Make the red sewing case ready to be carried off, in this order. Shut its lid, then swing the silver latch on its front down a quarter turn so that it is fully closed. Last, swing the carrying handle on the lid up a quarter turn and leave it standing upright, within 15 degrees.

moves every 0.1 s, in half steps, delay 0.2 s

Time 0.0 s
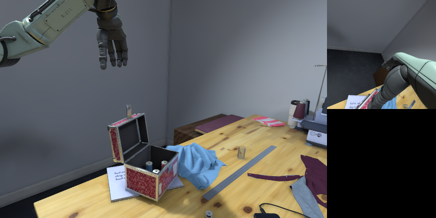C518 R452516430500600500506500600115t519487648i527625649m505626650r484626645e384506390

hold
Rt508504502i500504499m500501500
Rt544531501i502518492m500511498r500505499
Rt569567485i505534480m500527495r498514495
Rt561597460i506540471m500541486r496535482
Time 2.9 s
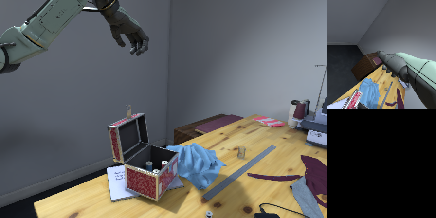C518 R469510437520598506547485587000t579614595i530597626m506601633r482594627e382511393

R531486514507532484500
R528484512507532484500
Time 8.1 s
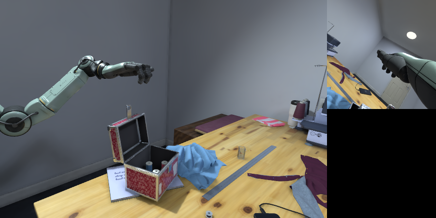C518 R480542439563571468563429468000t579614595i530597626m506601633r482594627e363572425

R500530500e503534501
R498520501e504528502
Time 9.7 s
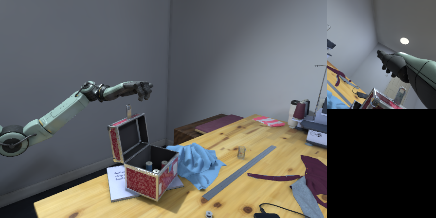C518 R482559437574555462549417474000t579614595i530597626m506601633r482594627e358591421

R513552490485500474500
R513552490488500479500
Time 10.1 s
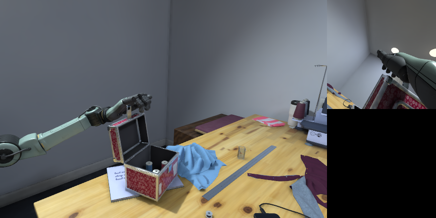C518 R485570434584532457529405485000t579614595i530597626m506601633r482594627e354598416

R516528491505500509500
R519508489511500519500
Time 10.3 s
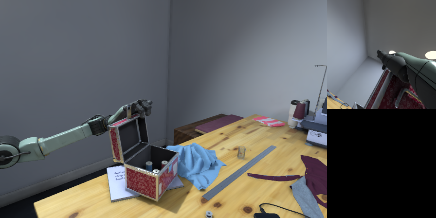C518 R487575433586526456523403488000t579614595i530597626m506601633r482594627e355598415

R521500488516500528500
R524502486516500532500
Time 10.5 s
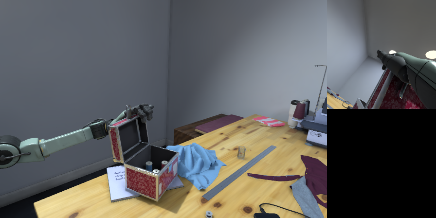C518 R488578432585529456526404487000t579614595i530597626m506601633r482594627e355598415

R524502486516498532500
R524502486516498532500
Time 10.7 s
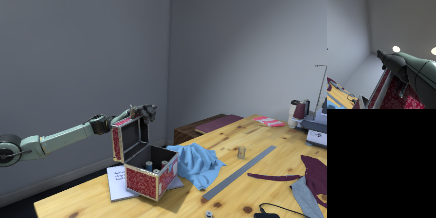C518 R490579431582540458535408482000t579614595i530597626m506601633r482594627e357596415

R523504487516496532500
R523506487516494532500
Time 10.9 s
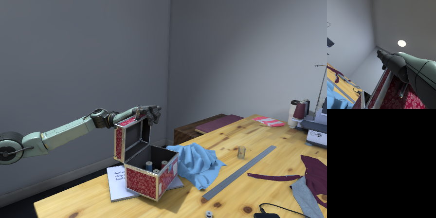C518 R493579430576552461546415476000t579614595i530597626m506601633r482594627e359594415

R522506485515492530500
R520506486515492530500
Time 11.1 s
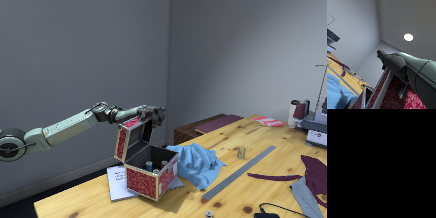C518 R495580429569564465557423472000t579614595i530597626m506601633r482594627e363590415

R520508486513490531500
R518512487513488531500
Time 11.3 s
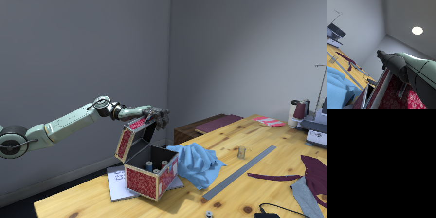C518 R497582427561573471567432469000t579614595i530597626m506601633r482594627e366587414

R517514486513490531500
R518514487513490531500
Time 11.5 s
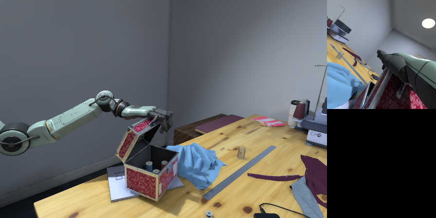C518 R499583426553582477575442469000t579614595i530597626m506601633r482594627e370582412

R518514487512490530500
R516518488510490529500
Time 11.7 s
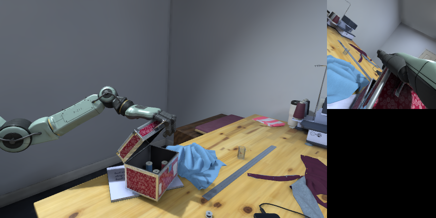C518 R501585425543589483583454469000t579614595i530597626m506601633r482594627e374578410

R515524489509490525500
R513528490511492519500
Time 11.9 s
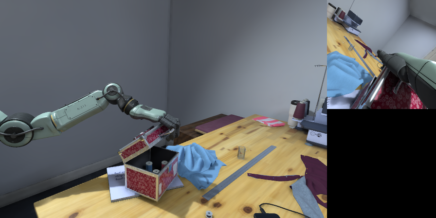C518 R503587424533594489589466471000t579614595i530597626m506601633r482594627e378571408

R515530494512494514500
R515526494513498506500
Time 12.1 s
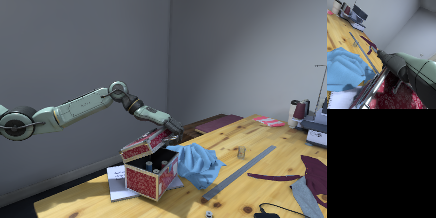C518 R504590423523597493593476473000t579614595i530597626m506601633r482594627e382565406

R513520495513498502500
R513514495513498499500
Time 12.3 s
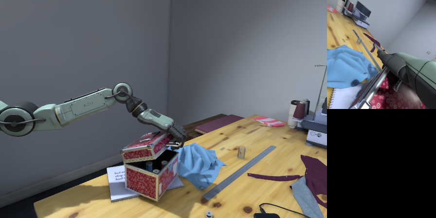C518 R505594422517599498595483475000t579614595i530597626m506601633r482594627e384560404

R513506495516500496500
R511506496516502496500
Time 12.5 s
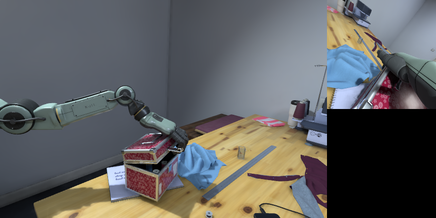C518 R506597422516599503596486474000t579614595i530597626m506601633r482594627e385558402

R510508497514502497500
R510506497513504495500
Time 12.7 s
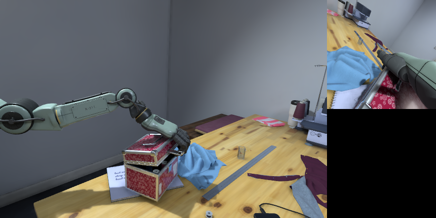C518 R508598421517598508595486474000t579614595i530597626m506601633r482594627e385558400

R510506497515504494500
R510504497515504494500
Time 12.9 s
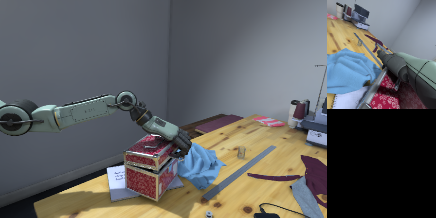C518 R509598421518597513595486472000t579614595i530597626m506601633r482594627e386558399

R510494497511506496500
R503476498507508496500
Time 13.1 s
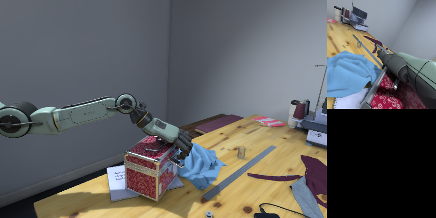C518 R511599421520596518594486470000t579614595i530597626m506601633r482594627e386560398

R497460495503512498500
R487462482499514503500
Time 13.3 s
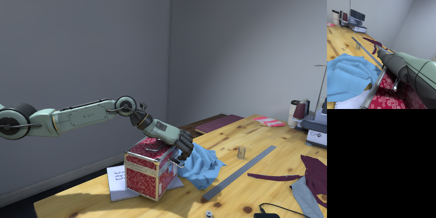C518 R512599421522595522593486467000t579614595i530597626m506601633r482594627e386560397

R484468472497514506500
R485486465496512509500
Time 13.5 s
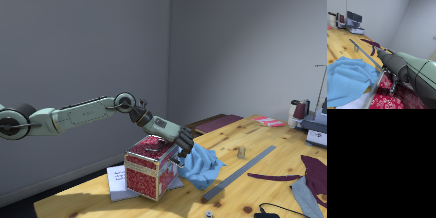C518 R512595420524594523592485463000t579614595i530597626m506601633r482594627e385560397

R489496472495508507500
R494500485498504504500
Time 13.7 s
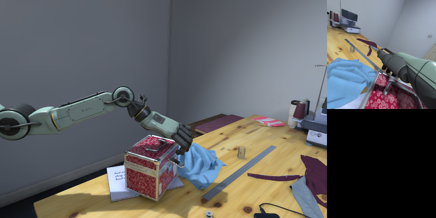C518 R510591417524595521590487458000t579614595i530597626m506601633r482594627e385561397

hold
hold
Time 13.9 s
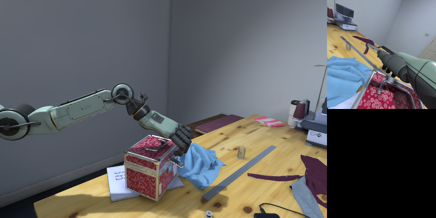C518 R509590414522596519589489455000t579614595i530597626m506601633r482594627e385561397

R498516501
R498532501
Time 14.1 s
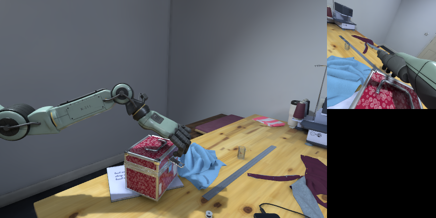C518 R508591413521596518588489455000t579614595i530597626m506601633r482594627e385561396

R498540501
R498540501
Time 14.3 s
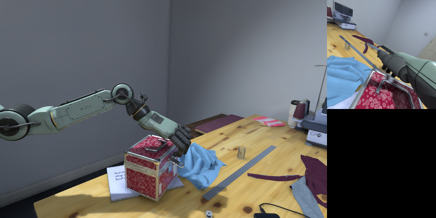C518 R508592413521596518589489455000t579614595i530597626m506601633r482594627e385561396

R498538501
R498528501
